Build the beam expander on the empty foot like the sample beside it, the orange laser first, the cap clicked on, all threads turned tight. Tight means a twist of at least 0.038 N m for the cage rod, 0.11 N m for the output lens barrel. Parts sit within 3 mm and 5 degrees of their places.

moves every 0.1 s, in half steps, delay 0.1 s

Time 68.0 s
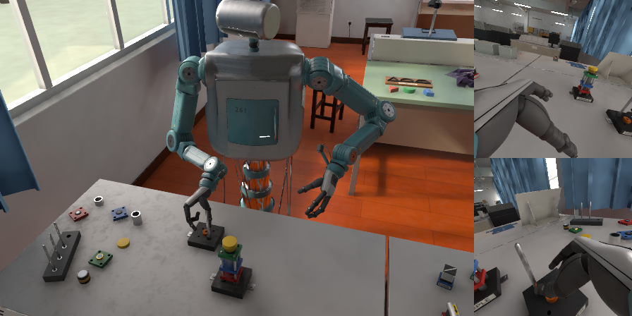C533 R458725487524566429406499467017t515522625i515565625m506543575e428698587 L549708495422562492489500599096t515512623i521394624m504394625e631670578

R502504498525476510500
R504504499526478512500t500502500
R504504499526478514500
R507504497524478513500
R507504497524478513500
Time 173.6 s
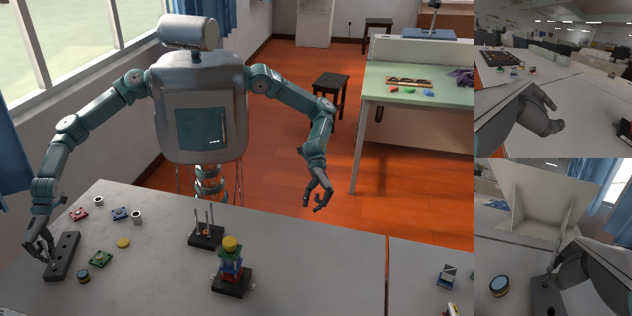C533 R343720451538588472444497417000t515538624i516556625m507545563e337665557 L553708489445561443428500569012t515472624i515434625m506456574e580678604

R526480510
R540488515500498500500
R553496520500496500500e489494514
R566498525500494500500
R577498530500494500500
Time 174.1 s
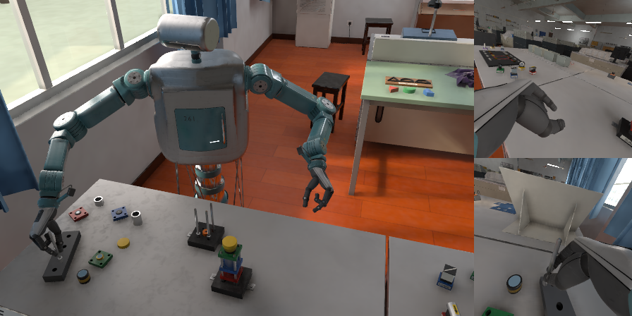C533 R351716454538588472446497416000t515538624i516556625m507545563e335664560 L553708489445561443428500569012t515472624i515434625m506456574e580678604

R585498531500494500500
R589498532500494500500
R591500533500494500500
R589500532500494500500
R589500532500494500500
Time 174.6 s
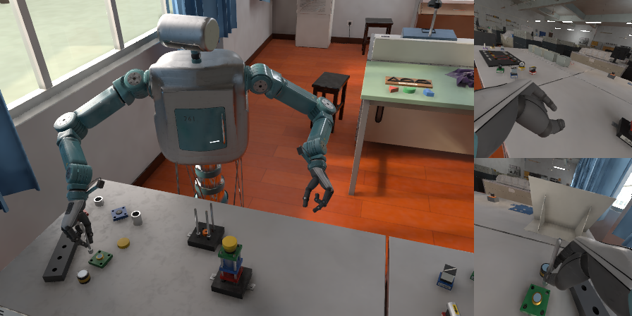C533 R376716464539588474451496413000t515538624i516556625m507545563e335668562 L553708489445561443428500569012t515472624i515434625m506456574e580678604

R589500532502494498500e515514489
R589500532502494498500e518516485
R587498532500494500500e522520484
R589502534500494500500e526524483
R589500532500494500500
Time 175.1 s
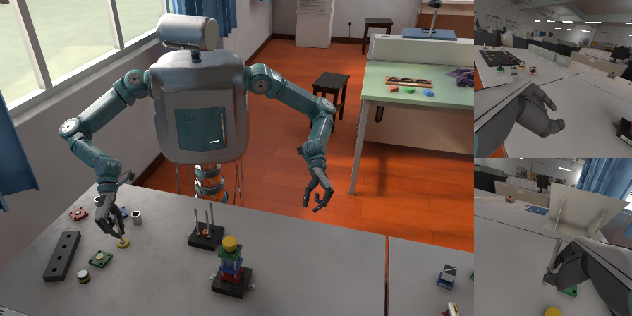C533 R399716472541588476455497411000t515538624i516556625m507545563e340673559 L553708489445561443428500569012t515472624i515434625m506456574e580678604

R589500532500492500500
R589500532t502510497
R589500534500494500500
R589500532500494500500e547524474
R589500532500494500500e551522473
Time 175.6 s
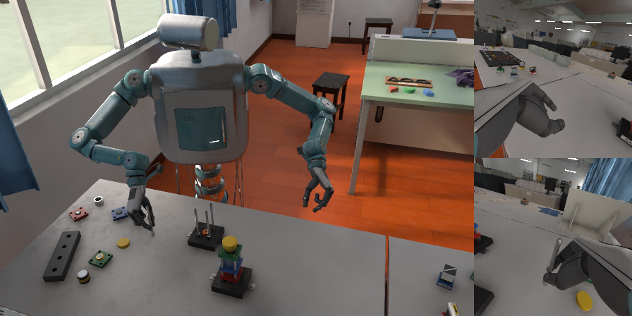C533 R422716481542588478460496408000t515538624i516556625m507545563e351681553 L553708489445561443428500569012t515472624i515434625m506456574e580678604

R587500532500494500500e555524473
R589500534500494500500e561526477
R585500531500494500500e562522479
R582498529500494500500e562520481
R570500526e554516486
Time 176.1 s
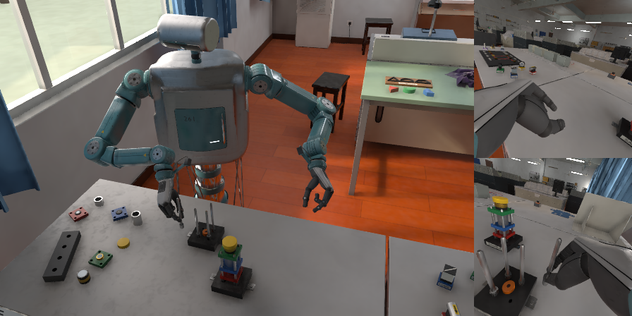C533 R446716490542588480465496406000t515538624i516556625m507545563e367687547 L553708489445561443428500569012t515472624i515434625m506456574e580678604

R559500521500496500500
R544504516
R530508511500498500500
R517516508
R507522504
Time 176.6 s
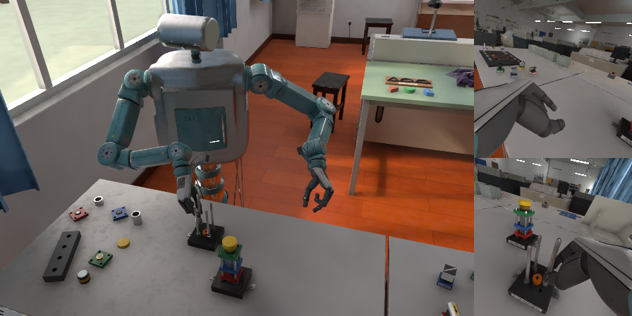C533 R458717494543588482467496406000t515538624i516556625m507545563e376690546 L553708489445561443428500569012t515472624i515434625m506456574e580678604

R502522500
R502516500
R500508500
R500504500
hold
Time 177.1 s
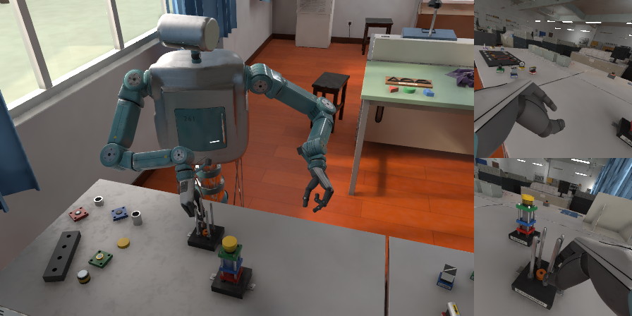C533 R459721495543588482467496406000t515538624i516556625m507545563e376691547 L553708489445561443428500569012t515472624i515434625m506456574e580678604

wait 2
R500500500
R500502500
hold
R498502500
R498502500
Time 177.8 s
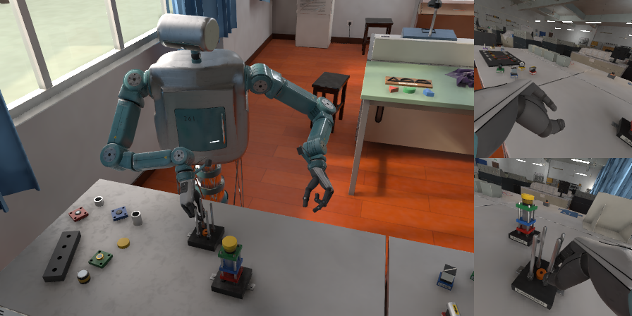C533 R459722495543588482467496406000t515538624i516556625m507545563e376691547 L553708489445561443428500569012t515472624i515434625m506456574e580678604

R500504500
R500504500
R500504500
R500504500
R500504500
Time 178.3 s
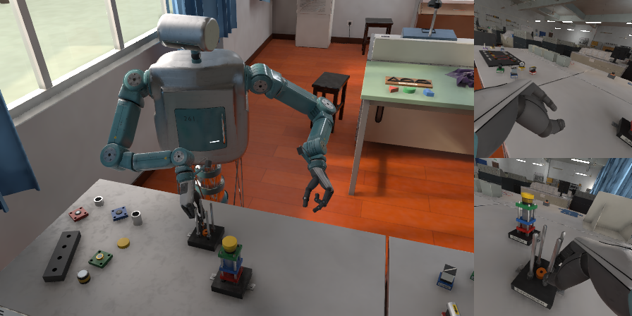C533 R459723495543588482467496406000t515538624i516556625m507545563e376691548 L553708489445561443428500569012t515472624i515434625m506456574e580678604

R500504500
hold
R500502500
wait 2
R500502500500502500500
R500502500500508500500
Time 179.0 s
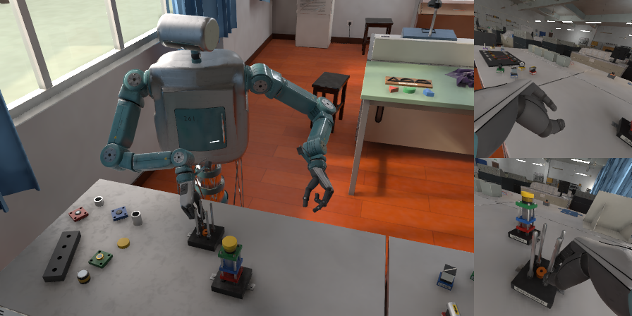C533 R459723495543588481467496406000t515538624i516556625m507545563e376692548 L553708489445561443428500569012t515472624i515434625m506456574e580678604

R502502502500516500500e517504498
R502500502500522500500
R502500502500528500500
R502502502500534500500
R501502504500536500500
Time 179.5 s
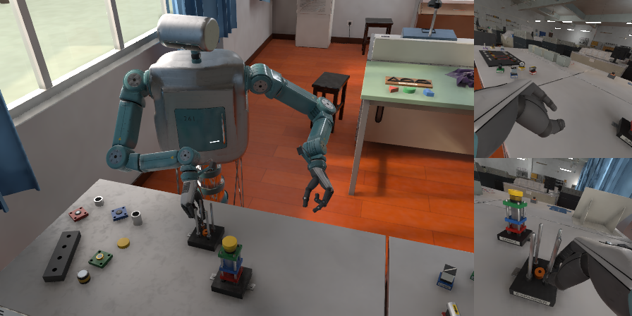C533 R459723495538588472447496415000t515538624i516556625m507545563e384694548 L553708489445561443428500569012t515472624i515434625m506456574e580678604

R501502504500538500500
R503500503502538500500
R503500503502536500500e551502501
R502500502500536500500
R502502502500534502500
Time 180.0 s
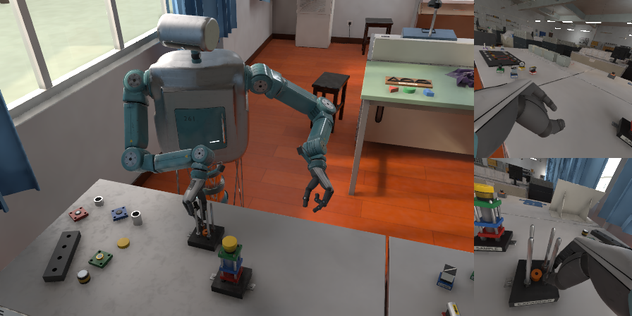C533 R459723495527588462422497437000t516538624i516556625m507545563e397696550 L553708489445561443428500569012t515472624i515434625m506456574e580677604

R502502502500532502500
R502500502500526500500
R502500502500518500500e521494497
R500500502500512500500
R500500500
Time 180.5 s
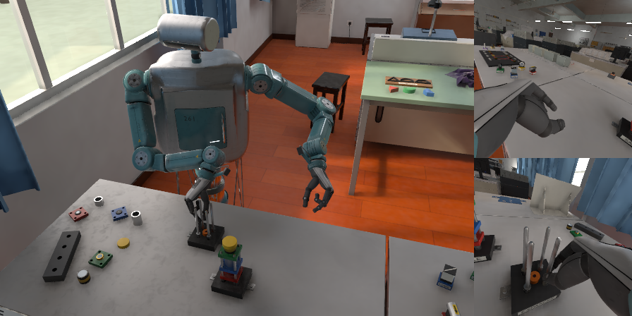C533 R459723495518588457411496455000t516538624i516556625m507545563e406696550 L553708489445561443428500569012t515472624i515434625m506456574e580678604

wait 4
Rt500505498i500495498
Rt501500500i500499500
Rt500499500i500501500
Rt500499500i500502500
Rt500498500i500502500
Rt500497500i500503500
Rt500497500i500503500
Ri500503500m500500502
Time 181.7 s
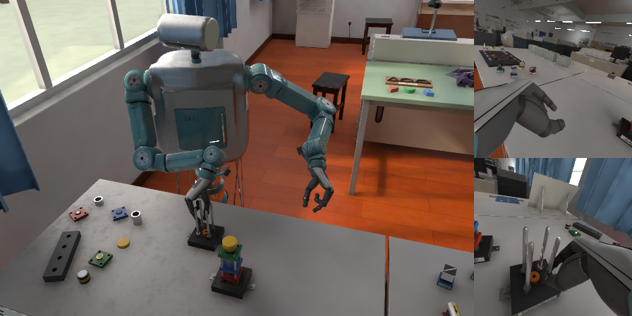C533 R459723495518588457411496455004t516533624i516560625m507545563e406696550 L553708489445561443428500569012t515472624i515434625m506456574e580678604

Ri499503500m500497504
Rt499499500m500499507
Rm500500504
Rm500500503
R502494500t500498500i500501500m500500502e507506508
R502486500e516516522
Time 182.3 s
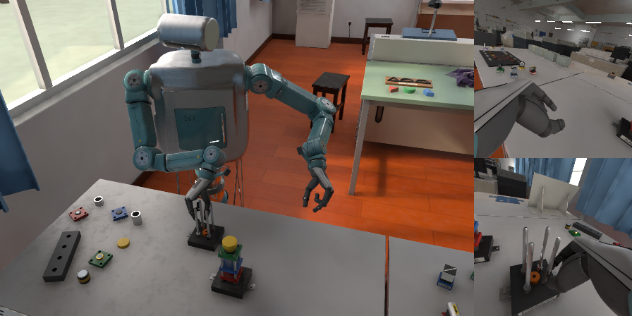C533 R459723495518588457411496455006t515532624i515562625m507543569e406696551 L553708489445561443428500569012t515472624i515434625m506456574e580678604

R500468500500500498500m499500502e527524537
R498450500m499500502e541524546
R498438500500502498500m500500502e551516546
R500442500500502498500m500500502e549508538
R500464500500500498500m500500502e530502521
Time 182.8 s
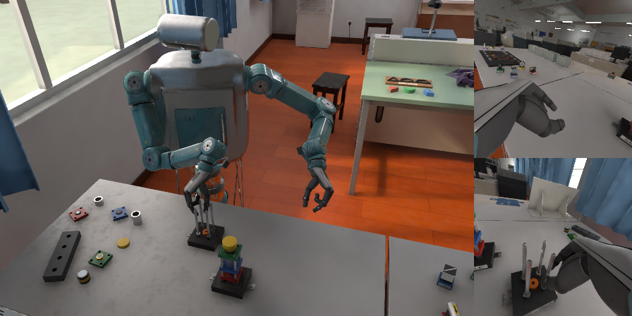C533 R459712495520588458410499456008t515530624i516563625m506543572e417701561 L553708489445561443428500569012t515472624i515434625m506456574e580678604

Rm500501502
hold
hold
hold
hold
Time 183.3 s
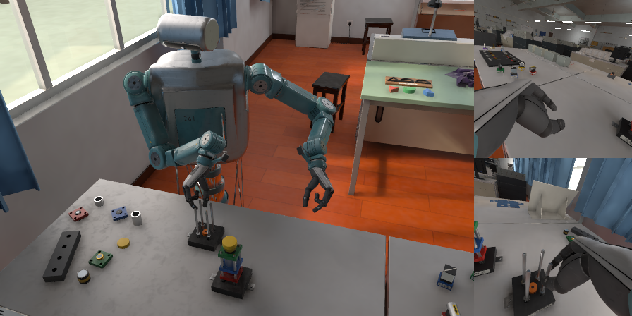C533 R459709495520588458410499456008t515530624i516563625m506544574e418701562 L553708489445561443428500569012t515472624i515434625m506456574e580678604

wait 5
Rt500502500i500498500
Rt500506499i500494499m500500498
Rt500501500i500498500m499500500
Ri500501500
Rm500500501
hold
R500500502i499500500
R494502507
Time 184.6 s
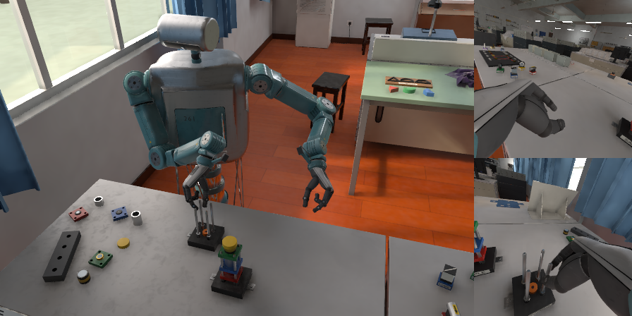C533 R459709495520588458410499456006t515532624i516562625m506544574e418701562 L553708489445561443428500569012t515472624i515434625m506456574e580678604

R491506514498498498500
R485510523495492495500e459520511
R479514530489486493500e436524512
R474516533485480493500e421528523 L500500500
R472516533484476488500
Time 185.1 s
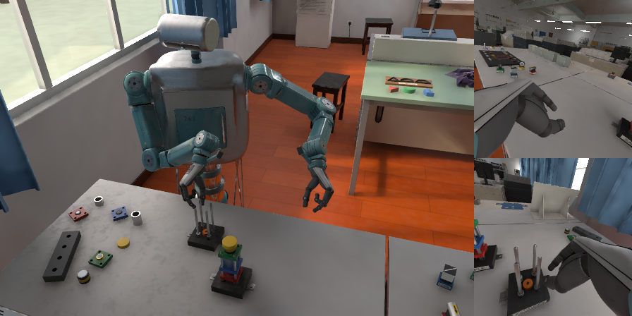C533 R455711501528584454415500447006t515532624i515561625m506544574e406706566 L553708489445561443428500569012t515472624i515434625m506456574e580678604

R472516533483474486500
R472514533483474486500
R475512529484476488500
R480512524488480489500
R488508516492486492500
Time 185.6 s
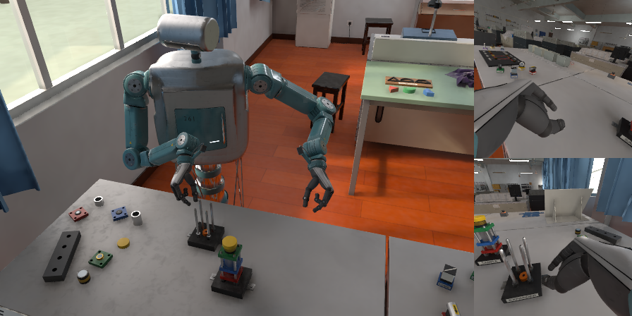C533 R449715509548573451429500430006t515532624i515561625m506544574e383710577 L553708489445561443428500569012t515472624i515434625m506456574e580677604

R492504510495492495500
R495502505498496498500
hold
hold
hold
B501503500
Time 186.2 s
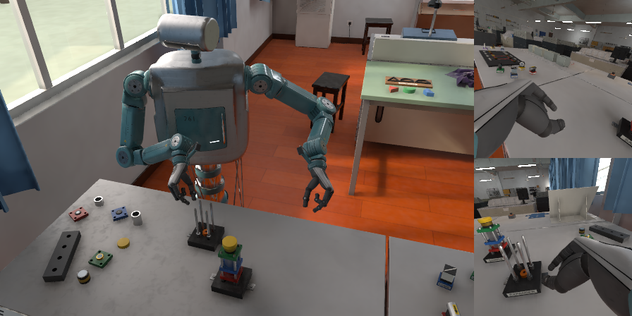C533 R448715511552571452432500427006t515532624i515561625m506544574e379710579 L553708489445561443428500569012t515472624i515434625m506456574e580678604

B502511499
B503523497
B505534495
B507544494
B509552494
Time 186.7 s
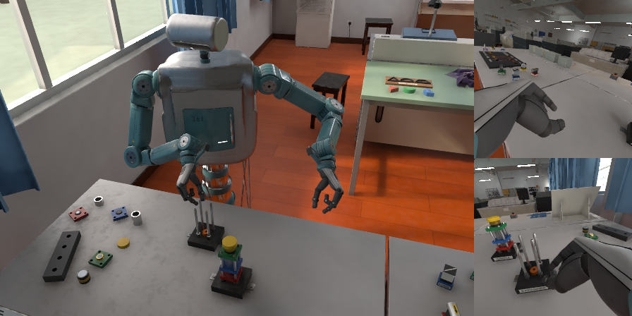C533 R460715509551571451431500428006t515532624i515561625m506544574e392710579 L565708486445561444429500570012t515472624i515434625m506456574e594678601

B510559493
B511563492
B511564492
B510563492
B510560492
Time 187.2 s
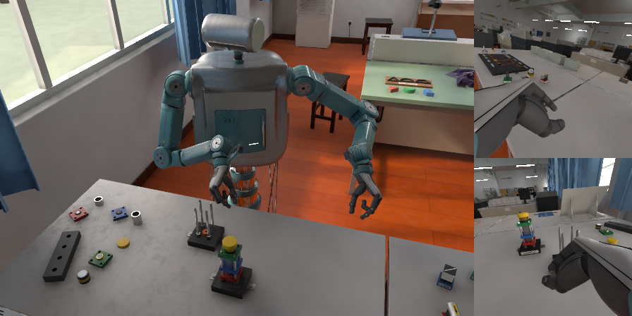C533 R491715504550571450429500430006t515532624i515561625m506544574e425710575 L595708478443561445431500572012t515472624i515434625m506456574e627678592

R500500500 B509555493
B508548494
B506540495
B505529496
B503517498
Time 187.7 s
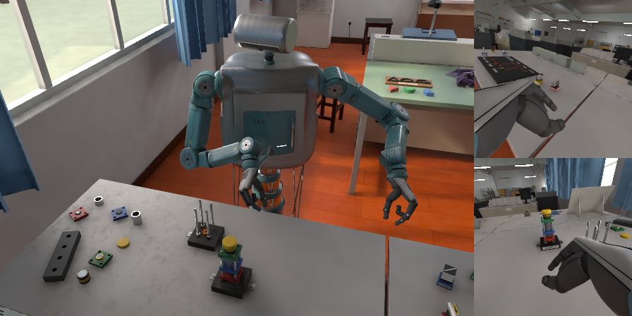C533 R514715499548571449427500432006t515532624i515561625m506544574e449710572 L617708471442561447432500574012t515472624i515434625m506456574e651677584

B501506499
hold
hold
hold
hold
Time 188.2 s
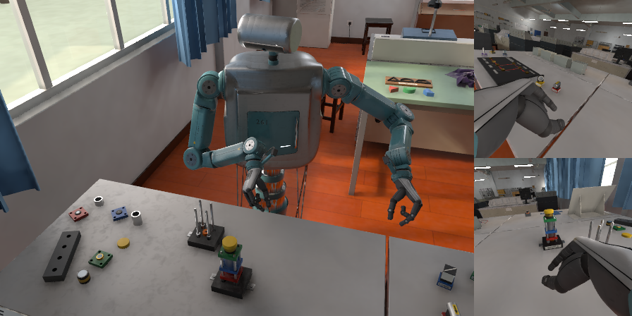C533 R515715499548571449427500432006t515532624i515561625m506544574e450710572 L618708471442561447432500574012t515472624i515434625m506456574e653677584

hold
hold
R494500501500502500500
R487500501500506500500
R476500505498512500500
R466500507497518497500
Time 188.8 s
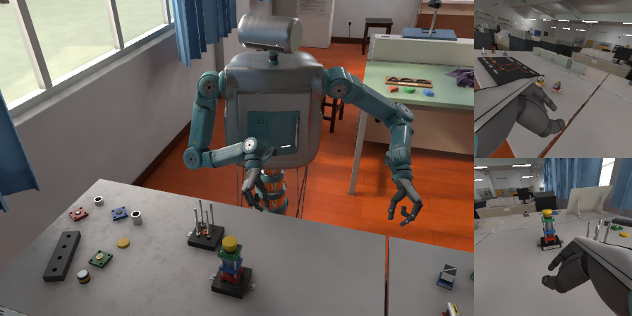C533 R512715499546571446424500435006t515532624i515561625m506544574e450710574 L618708471442561447432500574012t515472624i515434625m506456574e653678584

R453500508497524497500
R443502510497530497500e491502523
R434502510497534497500e489500522
R432502509496536499500e491500523
R432500509496536499500e495502523
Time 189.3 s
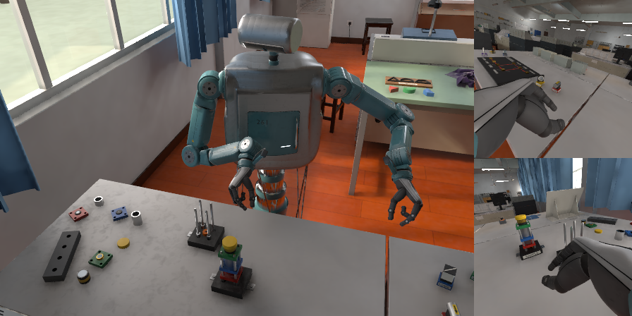C533 R496715501531567433409500458006t515532624i515561625m506544574e447710580 L618708471442561447432500574012t515472624i515434625m506456574e653677584

R434500510494536499500e505506534
R434502510494536499500e520510548
R434502510496536499500e535512555
R434504510496536501500e541510554
R437506508494534501500e534506540
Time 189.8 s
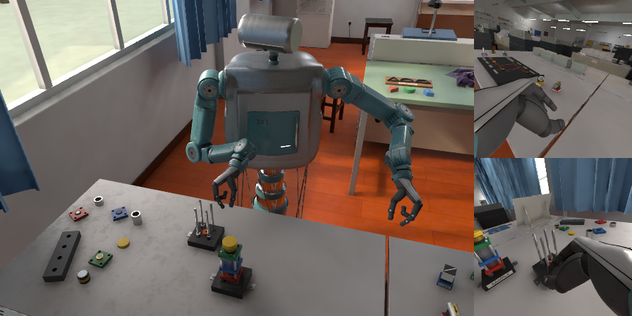C533 R478715504509564424401500489006t515532624i515561625m506544574e453713592 L618708471442561447432500574012t515472624i515434625m506456574e653677584

R439508507494534501500e520504521
R441510507496536501500e513502507
R445514506496536501500e512500501
R452520506496534501500e513502499
R464524504496528501500
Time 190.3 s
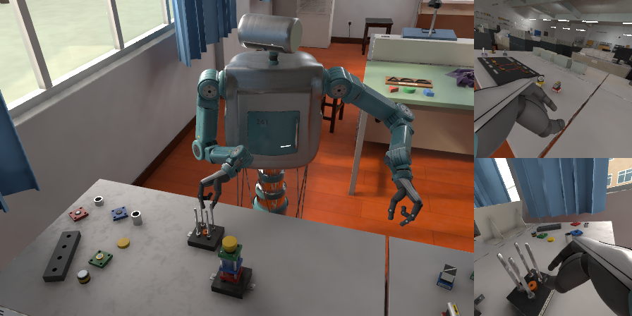C533 R463718505486561422402500517006t515532624i515561625m506544574e456713595 L618708471442561447432500574012t515472624i515434625m506456574e653677584

R475524501498522502500
R487520501498516502500
R494514501
R498508500500504500500
hold
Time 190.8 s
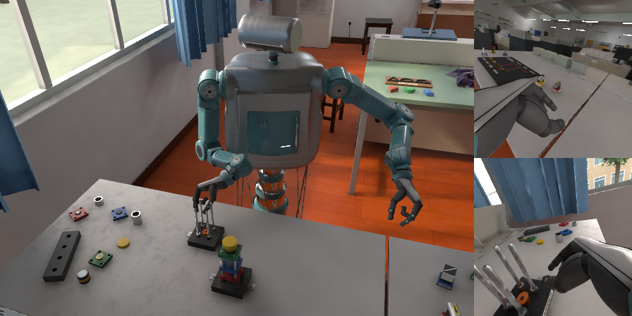C533 R457723506474559423405500532006t515532624i515561625m506544574e459714594 L618708471442561447432500574012t515472624i515434625m506456574e653678584

hold
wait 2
R496502499498502502500
R491502494496506501500
R483502484491510502500
R476502472489512504500
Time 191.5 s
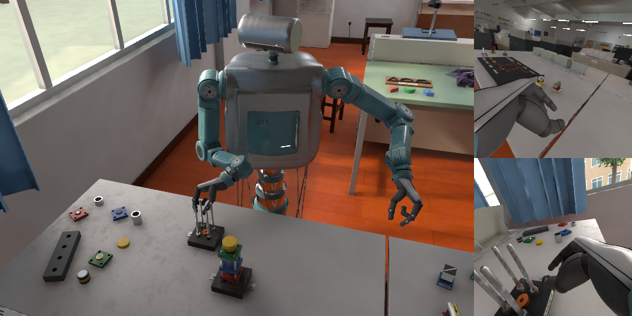C533 R456723505471557423406500535006t515532624i515561625m506544574e460714593 L618708471442561447432500574012t515472624i515434625m506456574e653678584

R466502462493510503500
R459500454498504502500
R455502453e477496464
R457500455e475494466
R467498464
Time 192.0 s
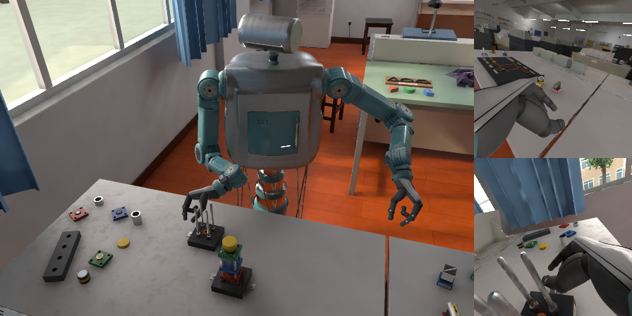C533 R446724494466553422408500540006t515532624i515561625m506544574e457713584 L618708471442561447432500574012t515472624i515434625m506456574e653678584

R479500475
R502500482
R520500486
R525500497
R523500505
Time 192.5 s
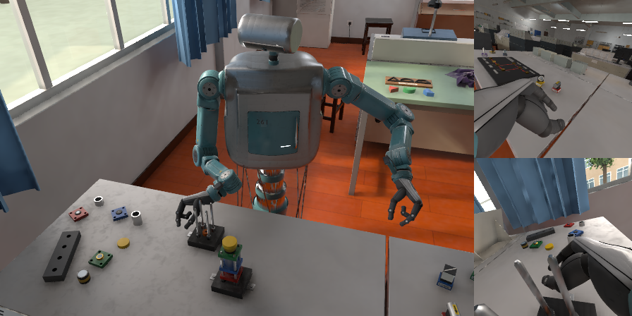C533 R444724488466553422409500541003t516534624i515561625m506544574e458713580 L618708471442561447432500574012t515472624i515434625m506456574e653678584

R525500510
R528500512t498494501
R531500515t498492501
R534500514500500502500t497489502
R534500512t497487502
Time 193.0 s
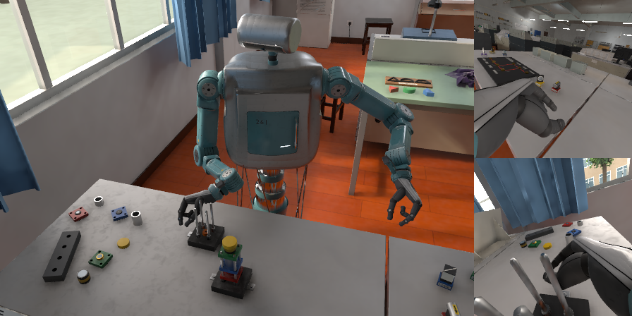C533 R446724491467553422408501540000t517540623i515561625m506544574e459713583 L617708471442562447433500574012t515472624i515434625m506456574e653678584

R531500509t497486502
R525500506t498486502
R525500508t498484502
R527500508t499483502
R527500508t499482502
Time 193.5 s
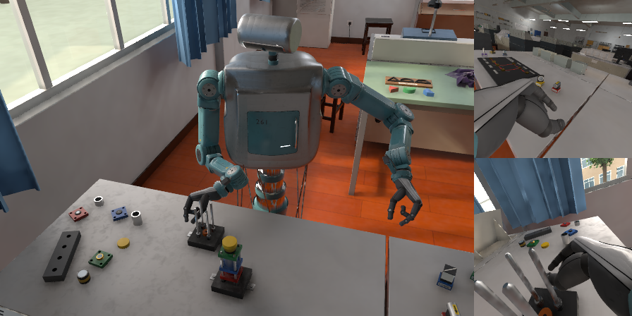C533 R450724495466553422408501540000t514538623i515561625m506544574e461714585 L618708471442561447432500574012t515472624i515434625m506456574e653678584

R527500506t499481502e509502498
R525500506t500480502
R523500505t500480502
R521500507t501480503
R508500510t501479503
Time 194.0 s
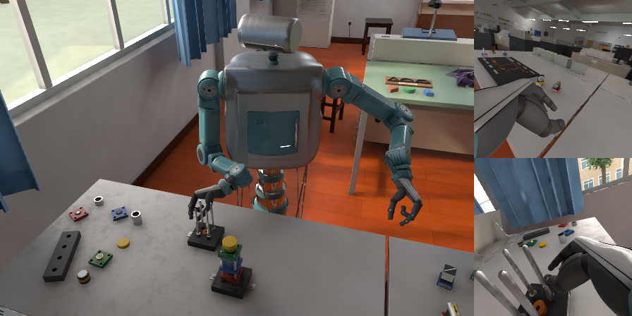C533 R454724498466553422409500541003t514535622i515561625m506544574e462714587 L618708471442561447432500574012t515472624i515434625m506456574e653678584

R493498511t502480503
R494498507t501481503
hold
R506498501t501489502
Rt501491502
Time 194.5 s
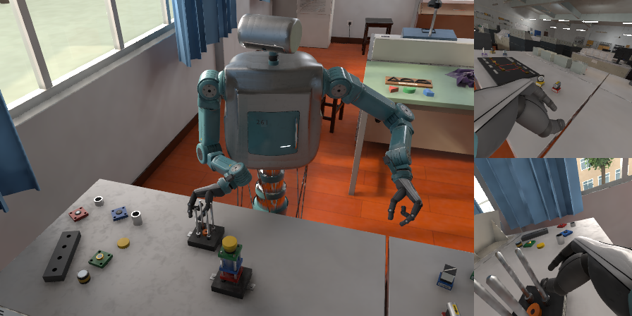C533 R453724500465553423409500541012t515526625i515561625m506544574e461714588 L618708471442561447432500574012t515472624i515434625m506456574e653678584

R503498497t501492501
R484498480t500493501
R462498461t500494501
R450500448t501497501
R453500444t503499501e477492458
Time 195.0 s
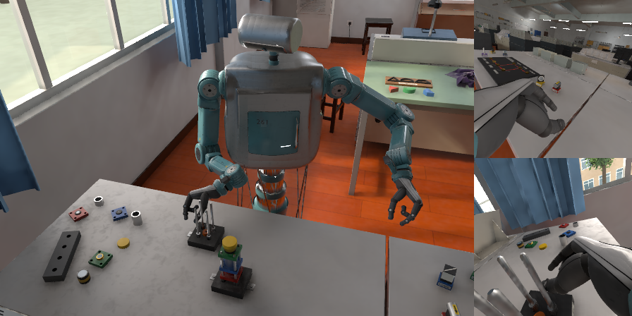C533 R448724495466553422408500540015t513523626i515561625m506544574e459714587 L618708471442561447432500574012t515472624i515434625m506456574e653678584

R480500461t502504500
R511500480t501507499
R521500497t500508498
R521500505t499505498
R524500512t498502498
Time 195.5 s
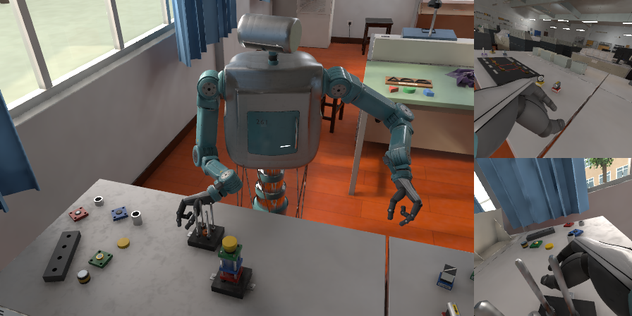C533 R444724488466553422408501540005t517533625i515561625m506544574e457713580 L618708471442562447432500574012t515472624i515434625m506456574e653678584

R528500514t498498499
R531500515t497495500
R534500514t497491501
R536500512t496488502
R531500509t497486502
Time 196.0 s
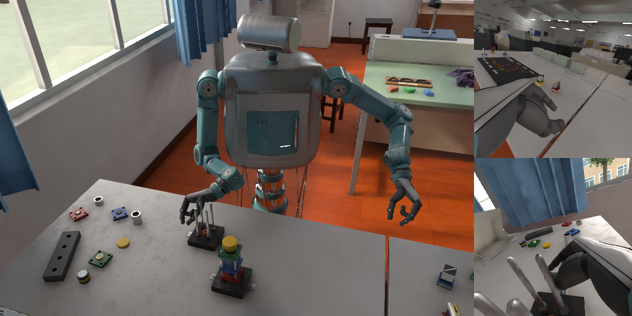C533 R448724492467553422408502539000t515540622i515561625m506544574e458713583 L618708471442561447432500574012t515472624i515434625m506456574e653678584

R525500508t498485503
R525500508t499483503
R525500508t499482503
R525500508t500481503
R525500508t500480503
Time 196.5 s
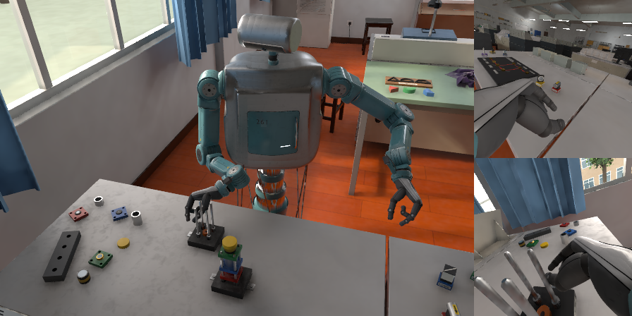C533 R452724496466553422408500540000t514538623i515561625m506544574e461714585 L618708471442561447432500574012t515472624i515434625m506456574e653678584

R527500508t500479503
R525500508t501479503
R521500507t501479503
R506500510t501479503
R490500506t501479503e484500507
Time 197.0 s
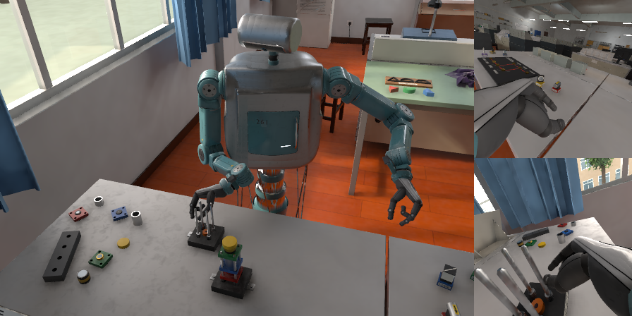C533 R454724499465553422409500541005t515533624i515561625m506544574e462714588 L618708471442561447432500574012t515472624i515434625m506456574e653677584

R472498488
R457498464
R448500447t502489501
R453500442t505493501
R482500459t504499500
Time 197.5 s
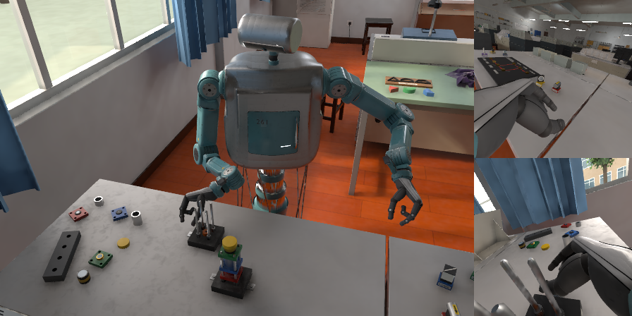C533 R444724491466553422408500540020t514517626i515561625m506544574e456713583 L618708471442561447432500574012t515472624i515434625m506456574e653678584

R513498476t503504500
R524500493t502507499
R526500502t501505499
R527500508t499502499
R530500513t498499500e510500500
